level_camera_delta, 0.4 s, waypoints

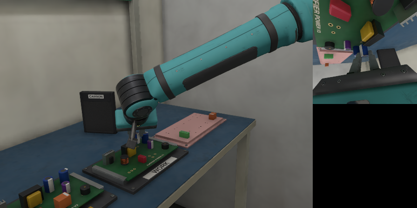R -76 319 781, -11 70 70, -99 0 -14, 21. Camera 391, -1 28 96, 100 4 0

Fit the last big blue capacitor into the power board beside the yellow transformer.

R500504501499500500494
